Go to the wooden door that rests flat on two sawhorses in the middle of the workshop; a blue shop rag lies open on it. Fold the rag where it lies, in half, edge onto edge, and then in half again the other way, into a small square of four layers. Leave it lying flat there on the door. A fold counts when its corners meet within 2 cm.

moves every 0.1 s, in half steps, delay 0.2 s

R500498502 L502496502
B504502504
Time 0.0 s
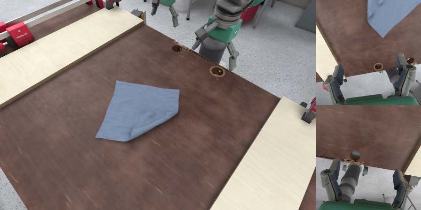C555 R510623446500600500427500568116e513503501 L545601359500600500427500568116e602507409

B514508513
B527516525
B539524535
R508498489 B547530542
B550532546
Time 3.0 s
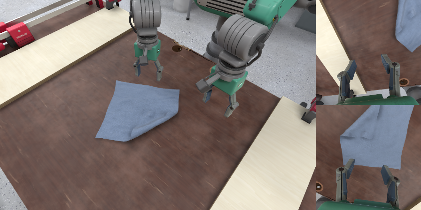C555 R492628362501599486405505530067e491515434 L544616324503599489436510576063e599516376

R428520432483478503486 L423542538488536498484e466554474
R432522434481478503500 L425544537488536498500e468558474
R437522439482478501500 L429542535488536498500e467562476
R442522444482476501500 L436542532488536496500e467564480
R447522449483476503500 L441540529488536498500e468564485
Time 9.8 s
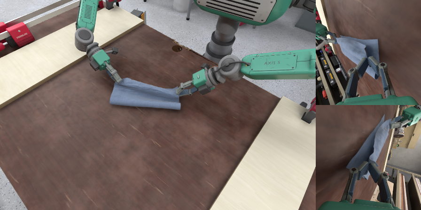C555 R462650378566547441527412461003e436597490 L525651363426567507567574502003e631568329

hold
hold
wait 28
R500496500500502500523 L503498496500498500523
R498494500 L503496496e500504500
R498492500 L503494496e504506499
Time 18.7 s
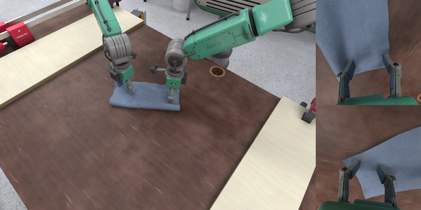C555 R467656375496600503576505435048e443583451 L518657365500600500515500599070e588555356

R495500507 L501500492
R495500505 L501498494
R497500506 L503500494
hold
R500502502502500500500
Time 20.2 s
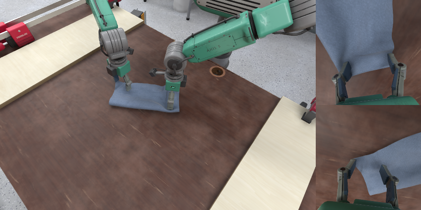C555 R465652376498600502576503435062e442581454 L517657362500600500515500599092e588556355

R512472500
R512480500 L503500494
R508490499
R504494499 L503500496
hold
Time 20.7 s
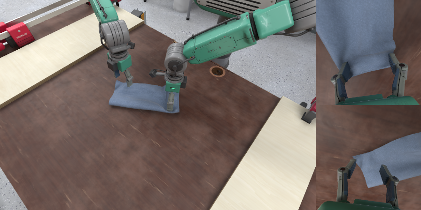C555 R467646376498600502576503435061e442579454 L517657361500600500515500599093e588556354

hold
hold
hold
R500498498
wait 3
R508494499500508500500 L502498498
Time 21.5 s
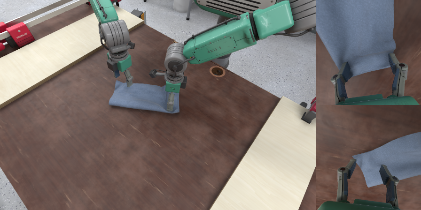C555 R467646376498600502576503435061e442578454 L517657361500600500515500599093e589557354

R514492498500520502497 L502492498
R527486494500536502500 L506476499499500504500
R538482492498552502496e507502485 L511458498501500508500
R544480491498560502500 L521448497502500514500
R548484492498564500500 L533450495503502517500
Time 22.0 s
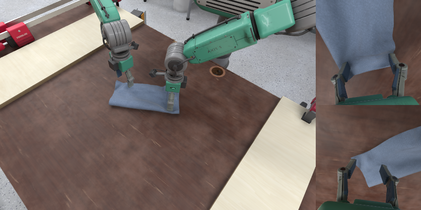C555 R470645375498600503567503425061e442577453 L517656360499600500515500599093e589555354

R548484490498566500500e512496476 L552458490503502519500e568460466
R548486490498566502496e514502474 L569470485503500519500e579464462
R550488490500564502500e515502472 L586478482503500519500e589464462
R550490490498564500500e517500470 L597478477503500519500e597464465
R552494490498566500500e517502470 L603482476503500517500e604468470
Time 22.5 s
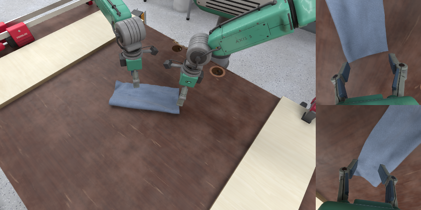C555 R480642373498600502521502402054e445577447 L525646359486599502516500599093e605542347

R553496488498566502496e519502469 L603486478503500517500e605476475
R557498487498564502500e524504461 L594488481503500517500
R561500486498564502500e527506460 L584490481503500517500
R563502484498566500500 L561494486503502517500
R563502484498566500496 L540496492504502515500
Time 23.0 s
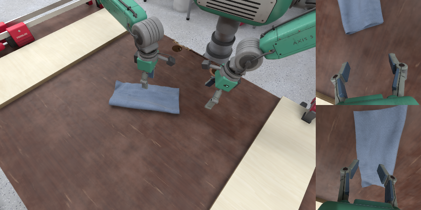C555 R495640369498600501458500409050e450576439 L553641352468595505516500599093e632533341

R561504486498566500500e533504459 L519498497503500509500
R559506487498566502500e533510461 L506498501
R555506489498566502500e530512466
R548506492498566500500e529508468
R539512494498566500500e524510476
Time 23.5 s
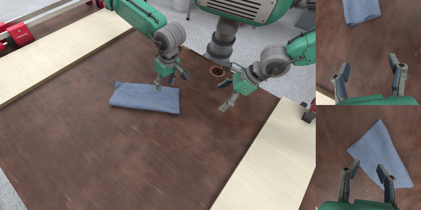C555 R511642365498600501414498449046e458577429 L562641350458590507516500599093e646533339

R531516495498564502497e520510479
R525526498498558502500e517518484
R520532499498548500500e514524488 Le501506496
R512528500498528500500
R506518501498510500500
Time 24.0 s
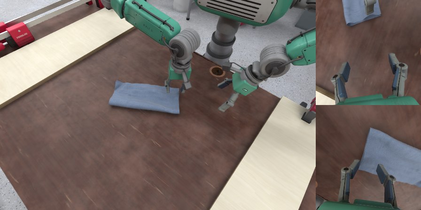C555 R521646363497600501400497503046e464579423 L562641350458591507516500599093e645533339

hold
hold
hold
hold
hold
R499498504 L499498504
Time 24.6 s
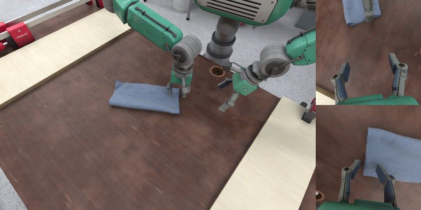C555 R523651363497600500401497516043e465582422 L562641350458591507516500599093e645533339

L497498506
R497498504
hold
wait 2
R499514504502500502500
R497530504501500504500
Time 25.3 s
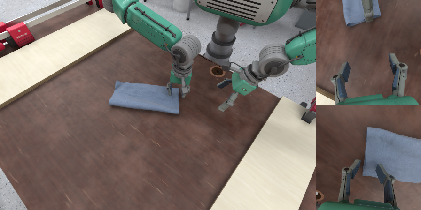C555 R523651363497600500401497516043e465582422 L562641350458591507516500599093e645533339

R498530502
R498518502500500500491e502520500
R495508503
R491506505500500500482
R487506504
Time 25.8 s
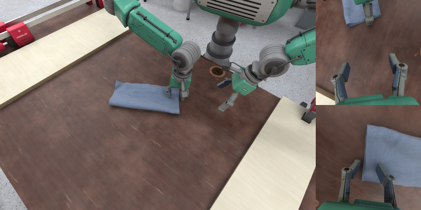C555 R522656363496600501401496516042e466585421 L562641350458591507516500599093e645532339

R485506506502500502472
R485506506
R491506507500500500492
R487504506500500500492
R487504506500500500500
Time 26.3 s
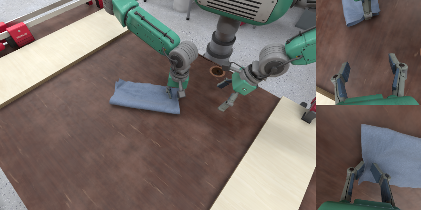C555 R520657363496600501401496516015e465585423 L562641350458591507516500599093e644532339

R485504506500502500495
R487504506
R491502507
R491496505
R487482506
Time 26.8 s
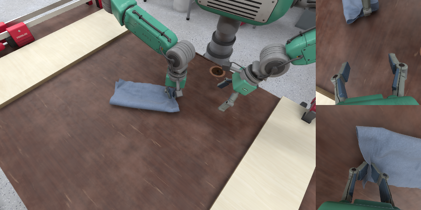C555 R518656364496600500401496516003e463584424 L562641350458591507516500599093e644532339

R485468506e493486505
R485458506e491486509
R487460506e491486509
R491470503e495488505
hold
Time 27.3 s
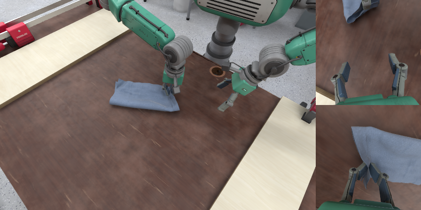C555 R515652364496600501401496517003e461582426 L562641350458591507516499599093e645533339

hold
hold
hold
hold
R504500501
R508506501
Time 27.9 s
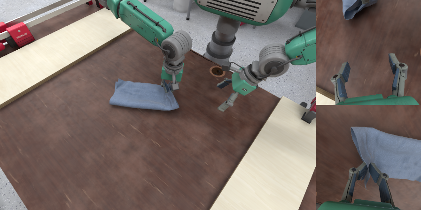C555 R514648364496600500401496517003e460580426 L562641350458591507516500599093e644532339

R512516500
R516522499500500500509
R518522499
R516520501500500500525
R510514502
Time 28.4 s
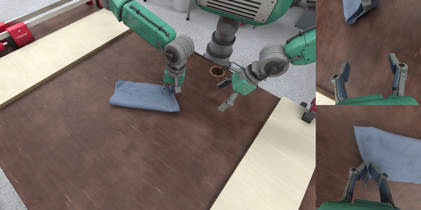C555 R517652364496600501401496517003e462581425 L562641350458591507516500599093e645532339

R506508501
R502500500
R500494502
R500488502e500504500
R500480502e500500500
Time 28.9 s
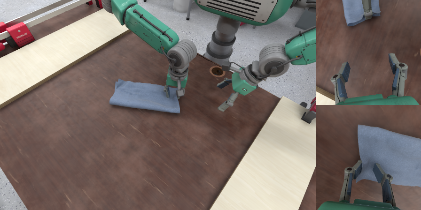C555 R519655364496600501401496517028e464583423 L562641350458591507516500599093e645532339

R497462504e495486503
R489440502498500498500e488476510
R466440509498500489500
R437448512496500477500
R413470522495500469500e429512586
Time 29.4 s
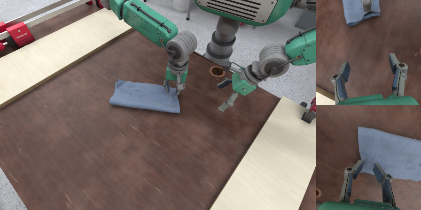C555 R518646364497600500401497516028e462580424 L562641350458591507516499599093e645533339

R400484530495500469500e432526594
R397496538497500471500e440524598
R398498542494500473500e450524595
R401500547496500473500e459524593
R404498545496500473500e468518588
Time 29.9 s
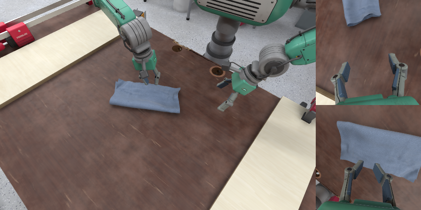C555 R494641370523597496404523516028e446582446 L561641350458591507516500599093e645533339

R404498543496500473500e477522577
R406500540495500471500e484522564 Le496502499
R407510534495500467500e491524543
R415522525493500466500e498536526
R443532511495500471500e504534503
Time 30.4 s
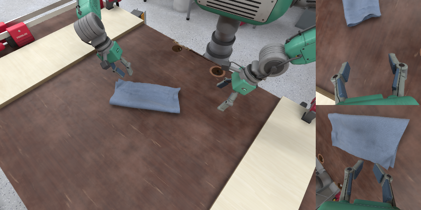C555 R468642381547588492413548515028e437587469 L561641350458591507516500599093e644532339

R477542504497500479500e508534491
R500532500498498489500
R510516500
hold
hold
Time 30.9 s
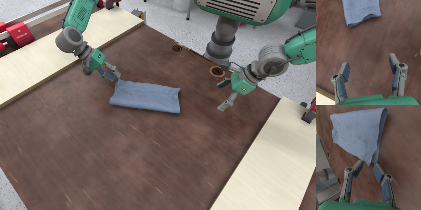C555 R457650383564576489425565512028e438595472 L561641350458591507516500599093e644532340

hold
hold
hold
R504496499
R506496499
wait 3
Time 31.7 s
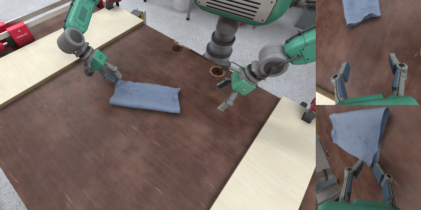C555 R459651383564577490424564512028e438595472 L561641350458591507516500599093e644532340

R506502501
R510508500
R516510499
R519504497500500500493
R516498499
R512496500500500500487
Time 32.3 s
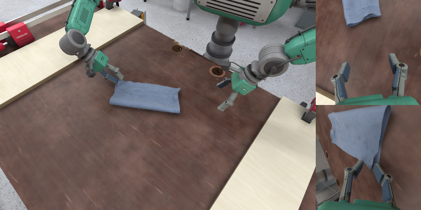C555 R460653383564577490424564512028e438596472 L561641350458591507516500599093e644532340

hold
R502498500500500500472
R498500500
R498502502
R497502504
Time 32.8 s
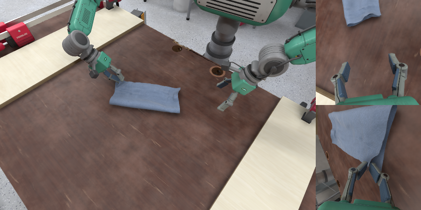C555 R462653383564576490425565512003e438596471 L561641350458591507516500599093e644532340

R495502503
hold
R500498500
R498498500
R494496499
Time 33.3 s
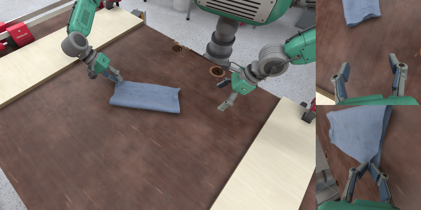C555 R461654383564576490425565512003e438596471 L561641350458591507516500599093e644532340

R488494498
R486494498
R488494498
R490494498
hold
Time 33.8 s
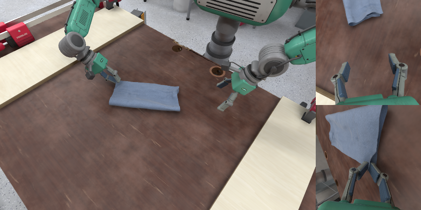C555 R458654382564576490425565512003e438596470 L561641350458591507516500599093e644532340

R500496500
hold
hold
L491498507498500498500
L476498512499500496500
L452498521499500492500e445512501
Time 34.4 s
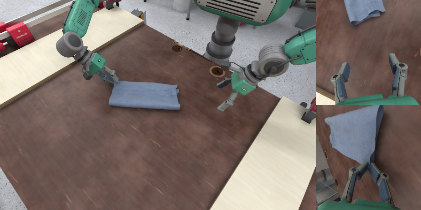C555 R457654382564576490425565512003e438596470 L561641350458591507516500599093e644532340

L435498528500500488500e429520503
L422500534501500484500e412524508
L417502535499500482500e405528513
L418504533499502480500e404532517
L420506532499502480500e405538521
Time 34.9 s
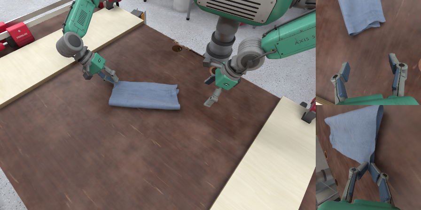C555 R457654382564576490425565512003e438596470 L548641356467594507516498599093e629534341

L425508528499500480500
L427512527500500476500
L430518521501502472500
L437524516501502472500
L454532509499500482500
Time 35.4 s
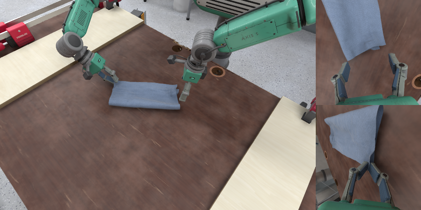C555 R457654382564576490425565512003e438596470 L526644363487599507516495599093e604543348

L473536504
R504496501 L491532494
L500526490
L501518484e497530493
L499512482
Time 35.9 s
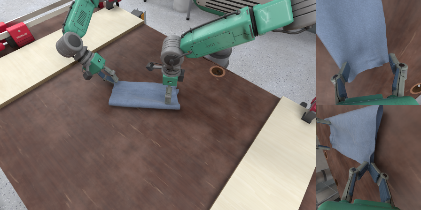C555 R456654382564576490425565512003e438596470 L515653365502600507516493598093e588556355

L499504480
L501500482
L500498486
L501498492
L503498496
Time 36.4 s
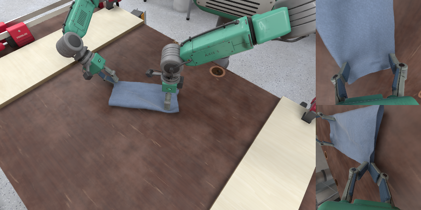C555 R457654382564576490425565512003e438596470 L514656361501600507516493598093e588560354

hold
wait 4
L504496501
L506496499
hold
hold
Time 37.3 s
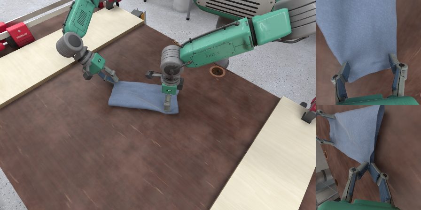C555 R456654382564576490425565512003e438596470 L514656359501600507516493598093e588561353

hold
R502494500500500500521 L502496500
L500496498
R502490500 L501496496
R500488502 L501496494
R491484505500500502500 L503484492500500502500
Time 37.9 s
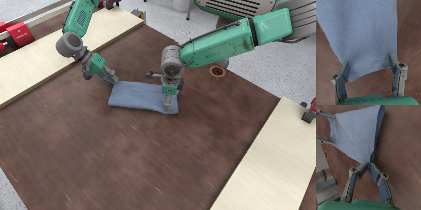C555 R456654382564576490425565512005e438596470 L514656359501600507516493598093e589560353

R485478506501500504500 L505468493499500504500
R489456502502502514500 L517450493500500512500
R504436499504502525504e494466499 L535440494501500520500
R538440490505500529500e498466489 L567448489500498526500
R572458479505500529503e502472476 L593464487500500526500e605444452
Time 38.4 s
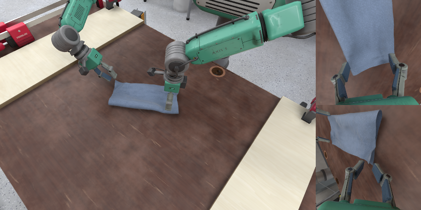C555 R454647382559580490421559513027e438593470 L516649357496600507516494599093e592556351

R596476473506500527500e508482465 L606480483500500522500
R602482470504500523500 L608486483501500518500
R602488470503500521500 L608488483501500516500
R600494472503500519505 L606490485501500516500e604478480
R602496470503500519500 L595492487501498516500e600486484
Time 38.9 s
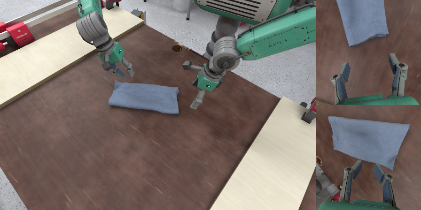C555 R474639376538592494409538516031e438585465 L540642353475597506517498599093e619539341

R604500468503500519503 L581494489501498516500e587492490
R602504468503500519500 L558494491500500514500e564494494
R600508468503500521503 L537498496500500512500
R600512468502500523500e562488405 L518498499501500508500
R598518469504500525500e572496406
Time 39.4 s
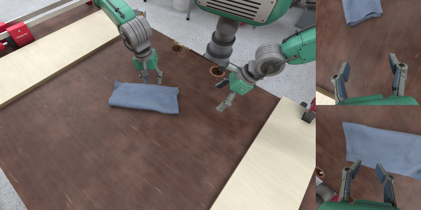C555 R500640368521598497404521517042e446581446 L561641350460592507516500599093e643533339

R580532479504500525500
R555542489504500525500
R529536497501500516500
R512522500
hold
